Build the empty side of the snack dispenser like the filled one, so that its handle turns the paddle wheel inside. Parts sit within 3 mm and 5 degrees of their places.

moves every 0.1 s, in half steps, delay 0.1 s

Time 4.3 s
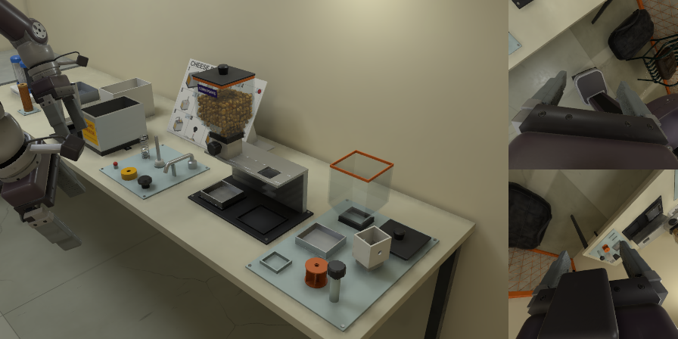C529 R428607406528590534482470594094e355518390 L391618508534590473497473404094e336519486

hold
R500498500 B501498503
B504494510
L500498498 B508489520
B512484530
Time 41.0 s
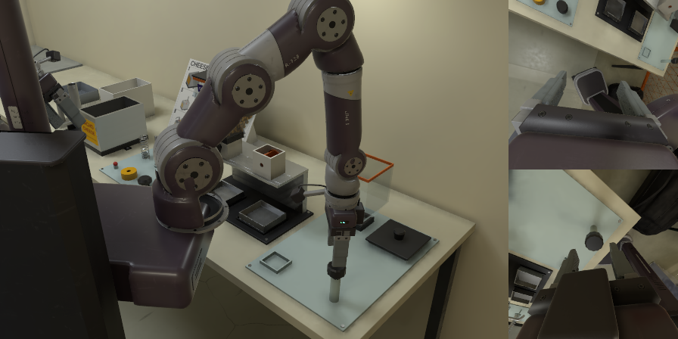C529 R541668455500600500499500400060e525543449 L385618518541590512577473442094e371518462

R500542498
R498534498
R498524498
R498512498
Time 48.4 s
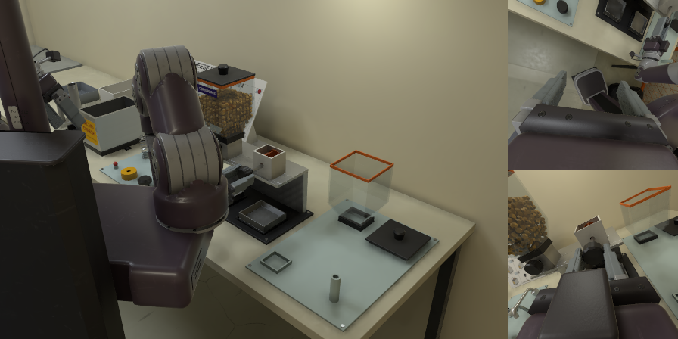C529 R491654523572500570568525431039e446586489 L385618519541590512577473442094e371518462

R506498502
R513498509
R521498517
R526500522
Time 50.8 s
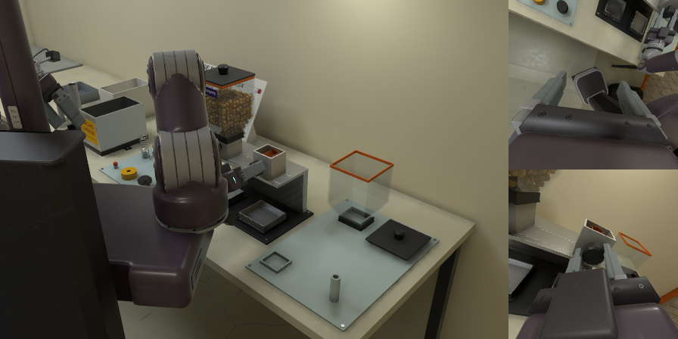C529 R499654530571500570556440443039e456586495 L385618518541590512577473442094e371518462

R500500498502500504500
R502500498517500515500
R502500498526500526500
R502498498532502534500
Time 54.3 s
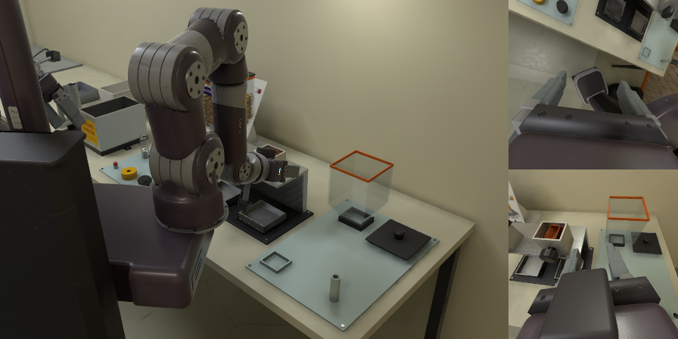C529 R517644509553544572583488446050e483551461 L385618518541590512577473442094e371518462

R593478481472516530500e546426477 Le500500498
R627476477467526538500e562416492 Le500496502
R633482481465532541500e558438500 Le500496502
R632488491465532541500
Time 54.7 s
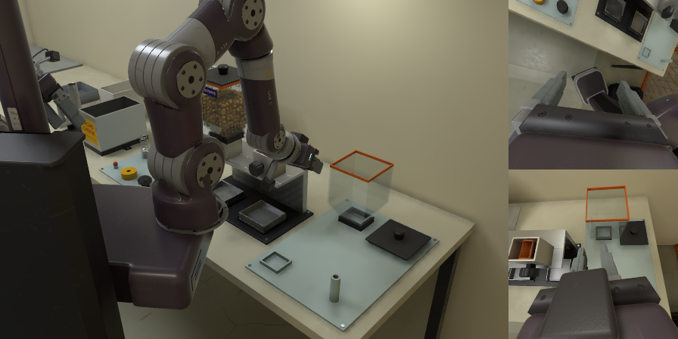C529 R537641506549567555578495437028e490539455 L385618518541590512577473442094e371518462

R628494499467530540500
R611502510470516534500
R594512521478500528500
R576520525487494521500
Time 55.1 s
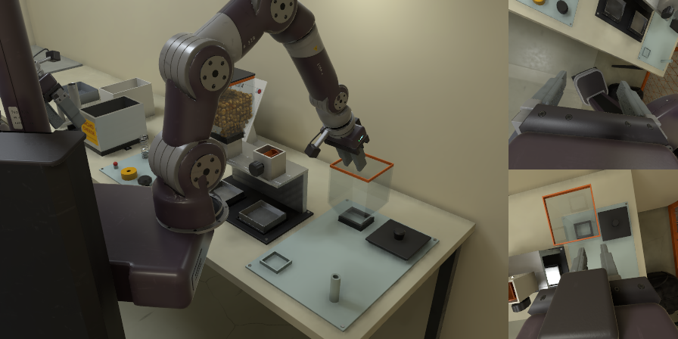C529 R561640508535588531569499427028e503537459 L385618518541590512577473442094e371518462

R554526522491498511500
R533524520496500504500
R515518513
R504510504
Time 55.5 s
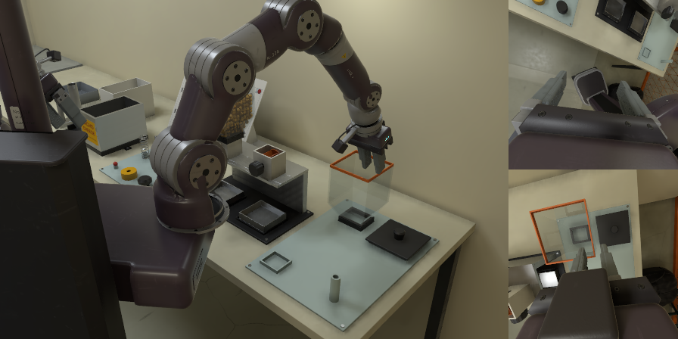C529 R572646512526593527570501429028e514546465 L386618519541590512577473442094e371518462

hold
hold
hold
hold
hold
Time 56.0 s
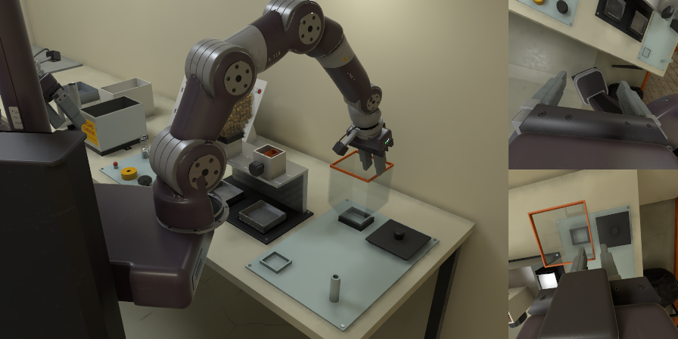C529 R572647513527592527570500429028e515548466 L385618518541590512577473442094e371518462

hold
hold
hold
R496496498
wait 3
R500504502
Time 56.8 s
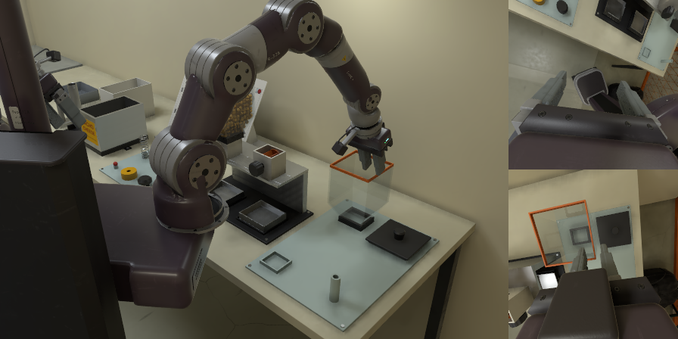C529 R572647513527592527570500429028e515548466 L385618519541590512577473442094e371518462

R502510504
R505520508
R509530509500498498500
R511534511
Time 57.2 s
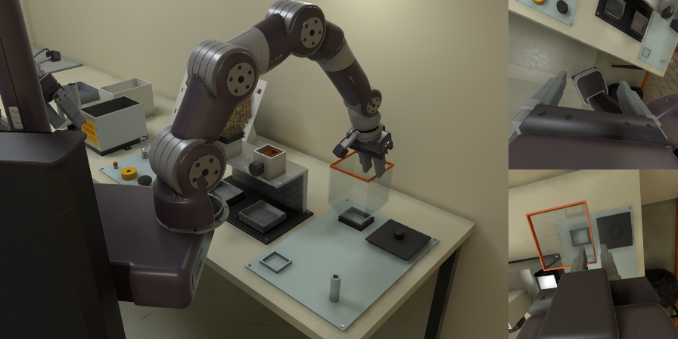C529 R573650514527593527570500429028e516550467 L385618518541590512577473442094e371518462

R509536511502500498500
R509534511
R509534509
R509528507
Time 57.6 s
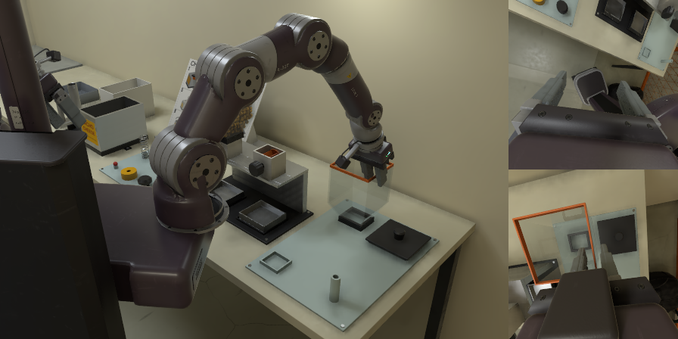C529 R575658517528592527571500429028e519556470 L386618518541590512577473442094e371518462

R506524506
R502514504
R500508502500500500472
hold
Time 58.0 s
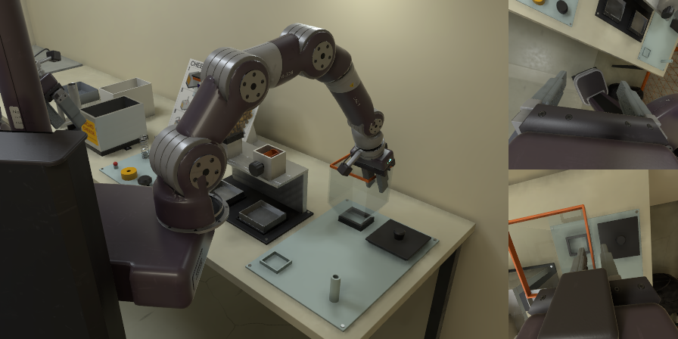C529 R577663519528592528571500429028e521561472 L386618518541590512577473442094e371518462

R498500498
hold
hold
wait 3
R498490498
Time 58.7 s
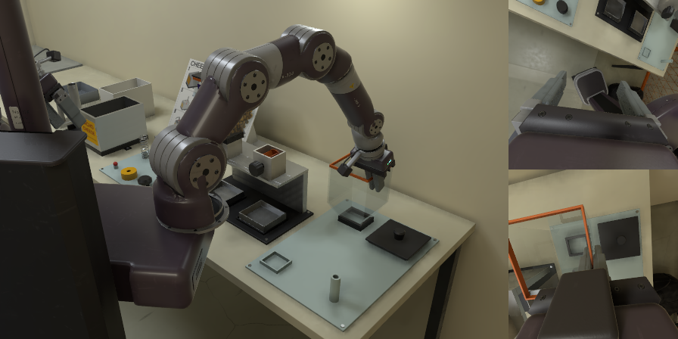C529 R577664519527592527571500429007e522562472 L386618519541590512577473442094e371518462

R498480498
R496456498
R488432497
R474406494
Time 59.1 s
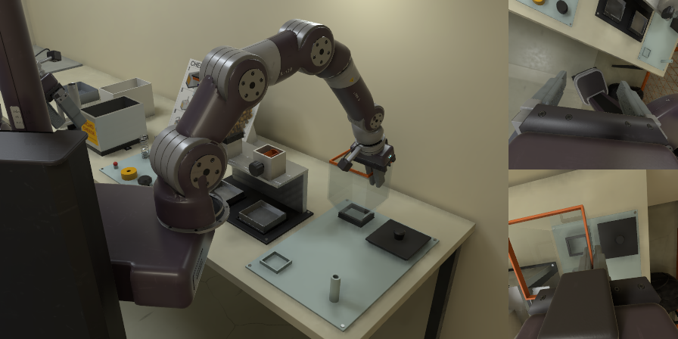C529 R576658518528592527571500429007e521559472 L386618519541590512577473442094e371518462

R457392491
R445386490
R435388491
R427392491
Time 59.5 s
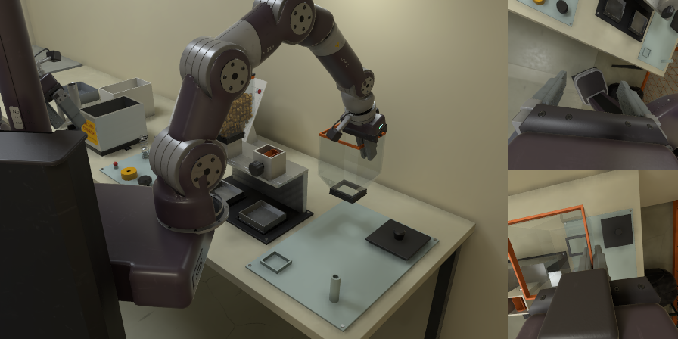C529 R567637517528592527571500429007e511544466 L385618518541590512577473442094e371518462

R421396493
R414398496
R410406498
R404414503500500502500
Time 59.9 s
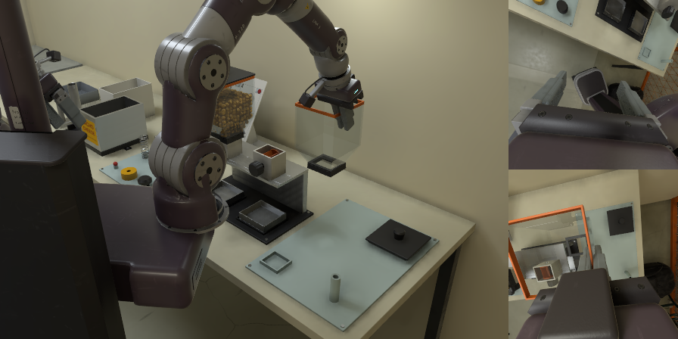C529 R550616516528592527571499429007e495530457 L385618519541590512577473442094e371518462

R398424509
R393440522
R394462530
R408488537500500502500
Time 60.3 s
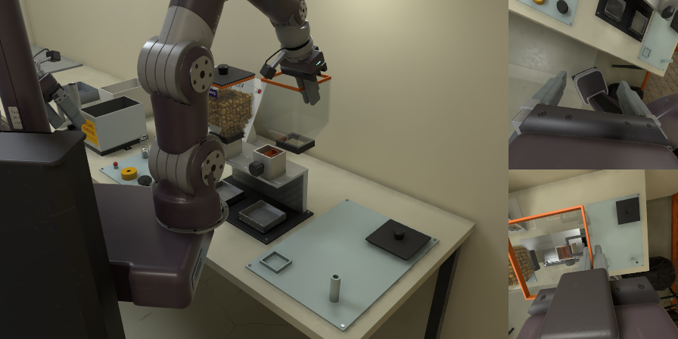C529 R529602519528592527570499429007e481523449 L385618518541590512577473442094e371518462

R428508537
R454520527
R477522514
R490516505502500502500
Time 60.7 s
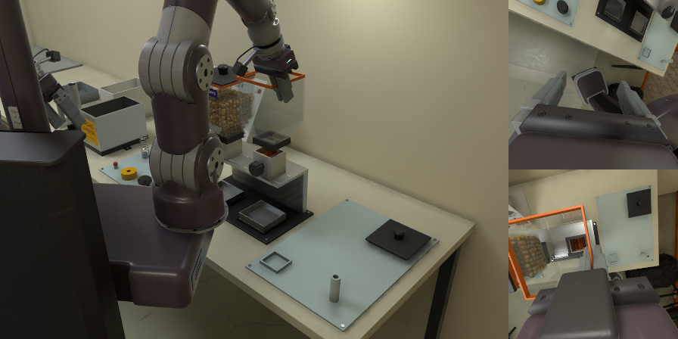C529 R516605526528592526570499429007e477523451 L385618519541590512577473442094e371518462

R496510500
hold
hold
hold
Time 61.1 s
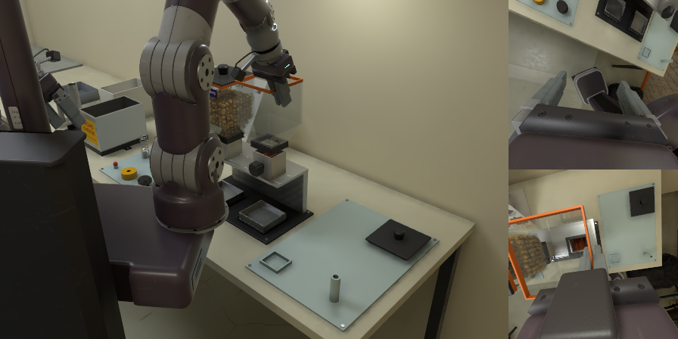C529 R516607526527593526570500429007e477523453 L385618519541590512577473442094e371518462

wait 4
R500498496
hold
hold
hold
R500500498502500502500
R500504498
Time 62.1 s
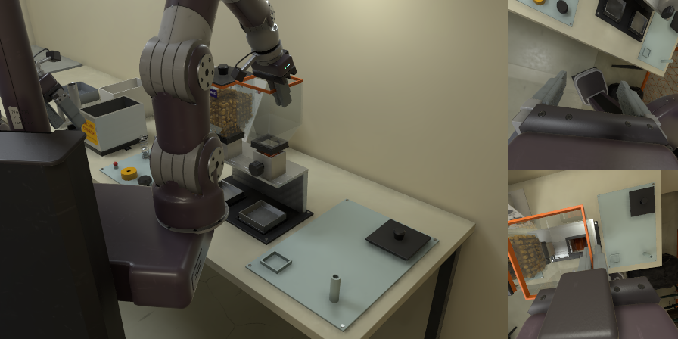C529 R516607526527593526570500429007e478523453 L385618519541590512577473442094e371518462

R500510500502500502500
R500514500
R500516500
R500514498
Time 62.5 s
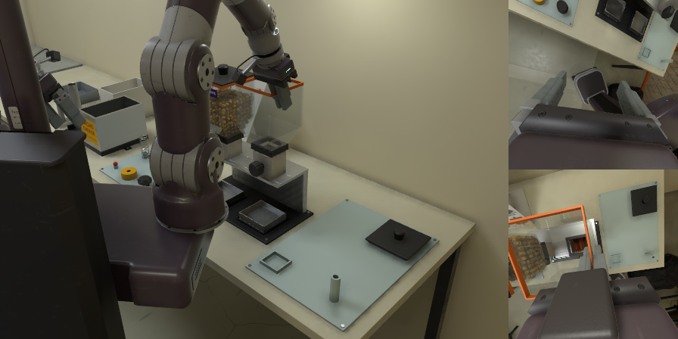C529 R516610526526593527570501429007e478524454 L385618519541590512577473442094e371518462

R500512498
R498512496
R498510496502500502500
R500506496
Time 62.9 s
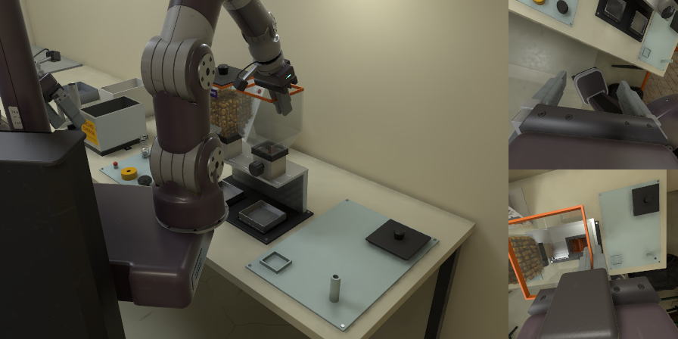C529 R516613527526593527570501429007e479525455 L385618519541590512577473442094e371518462

hold
hold
hold
R498500498500500500518
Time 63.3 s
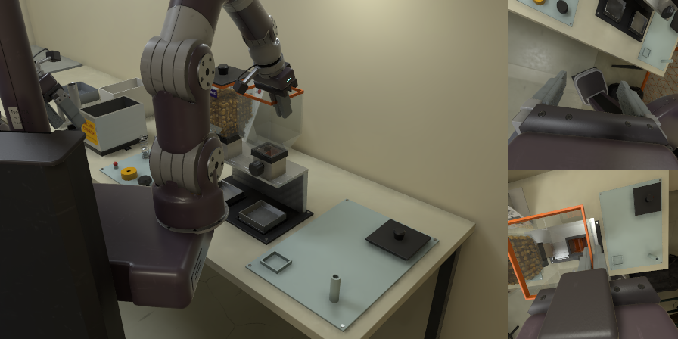C529 R516614526526592528570502429007e479525455 L385618519541590512577473442094e371518462

R498498498
hold
hold
hold
hold
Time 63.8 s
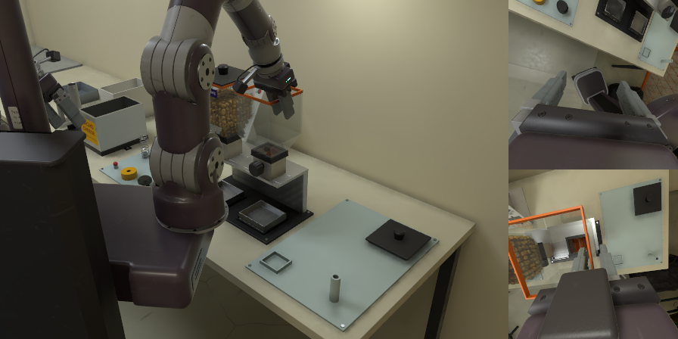C529 R516614526526592528570502429025e479525455 L385618519541590512577473442094e371518462

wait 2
R498486494
R493470490
R487450483
R484438475
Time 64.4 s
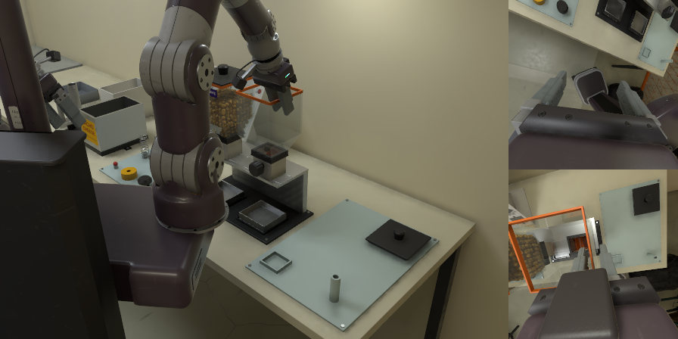C529 R515610525526592528570502429025e478524453 L385618519541590512577473442094e371518462

R497436464500498500500
R519448451e489476455 Le498500500
R554476436500496500500e499482464
R581512430498492500500e511494481
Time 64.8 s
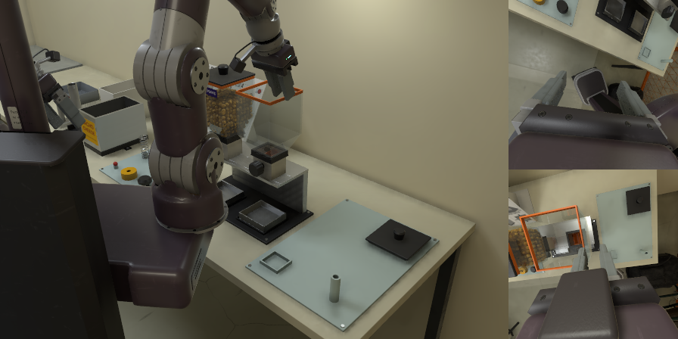C529 R516599517526592529571502430025e475520444 L385618518541590512577473442094e371518462

R596544437498492498500e526504504
R599566447500492498527
R597580457500492498500
R596588465500492498500
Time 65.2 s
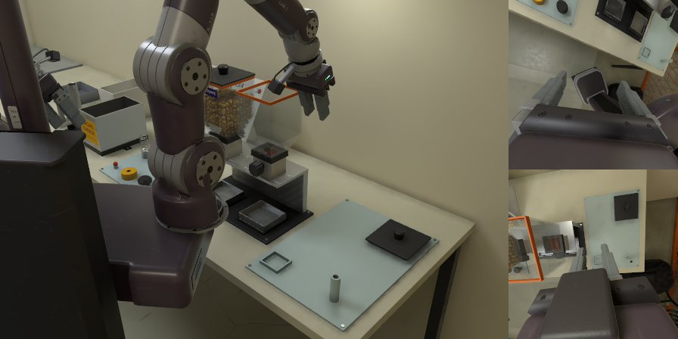C529 R536609505524592531576502435046e480520443 L385618518541590512577473442094e371518462

R594594469500492496500
R590598474502492496500
R587602478502492496500
R585604482502494496500
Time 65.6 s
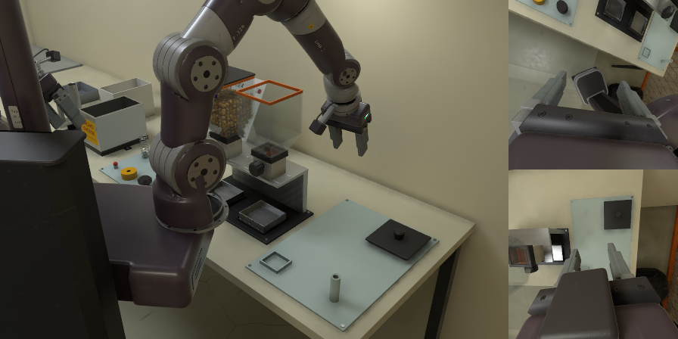C529 R555629500522592533580502440052e497528451 L385618518541590512577473442094e371518462

R583606484500494496500
R579608488500492496500
R578610493502492496500
R572608497502492496500
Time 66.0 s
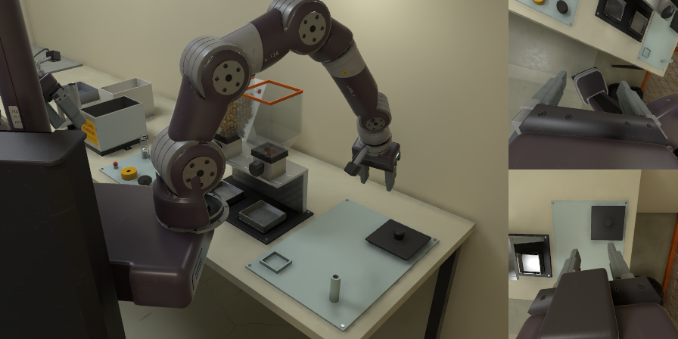C529 R573651498521592534584501445052e516545456 L385618518541590512577473442094e371518462

R564606503502494496500
R555600506502496496500
R539580509
R525558510
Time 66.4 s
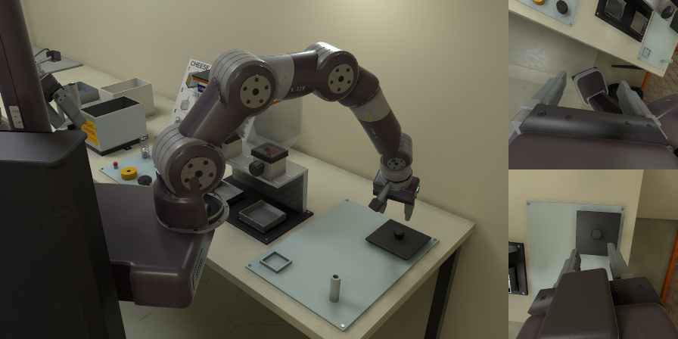C529 R586673499521591536586501449052e530567459 L386618518541590512577473442094e371518462

R513534509502500498500
R504518506
R500506500
hold
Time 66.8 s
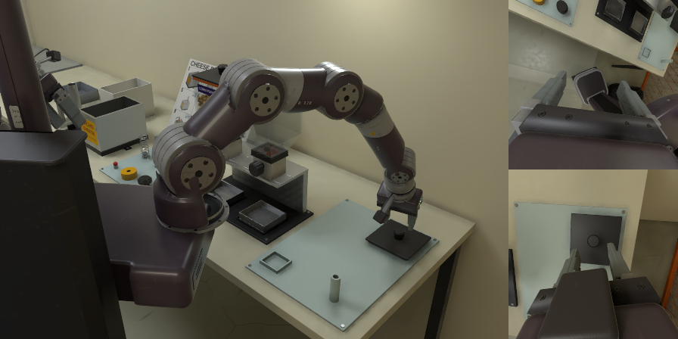C529 R588680501521591536586501449052e533576460 L385618518541590512577473442094e371518462

R500498498
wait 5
R498496500
hold
hold
hold
R498502500
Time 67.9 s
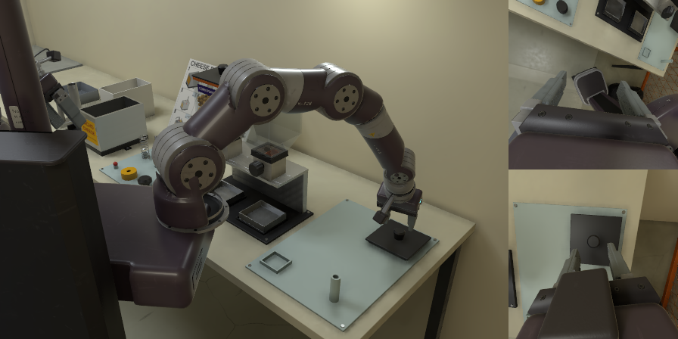C529 R589680501521591536586500449052e533577461 L386618518541590512577473442094e371518462

R500510504
R503520508500498498500
R505530510
R507532512
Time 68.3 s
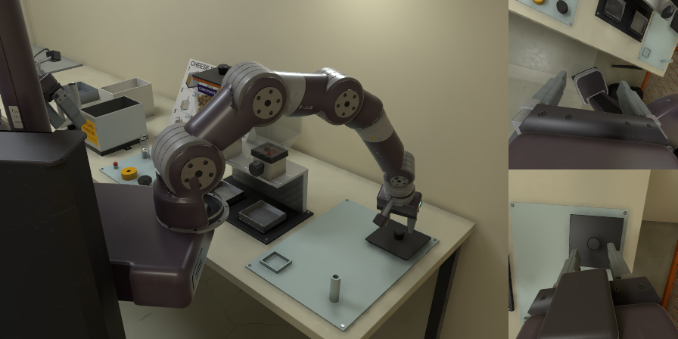C529 R589683503521591536586500450052e534579461 L386618518541590512577473442094e371518462

R507530512
R505526510
R505520508
R502512506
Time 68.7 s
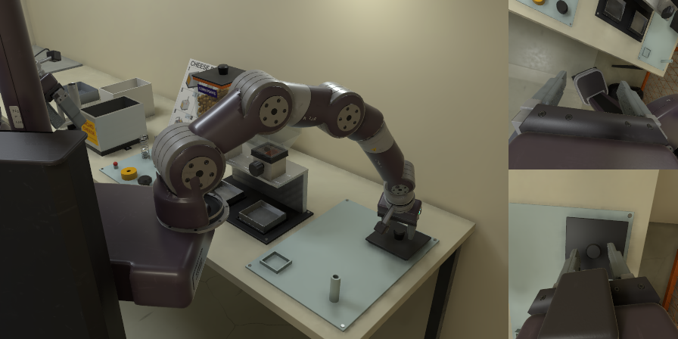C529 R591690505521591536586500450052e535587463 L386618519541590512577473442094e371518462

R500506504502500500460
R498502500500500500460
R500500498500500500468
hold
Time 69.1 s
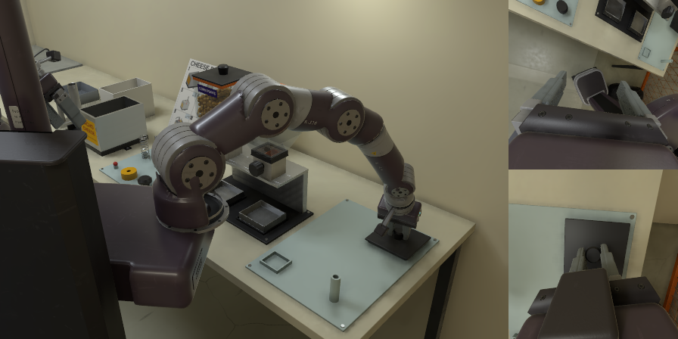C529 R591692506521591536586500450029e536590464 L386618518541590512577473442094e371518462

hold
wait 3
R498492498
R498480498
R498454500
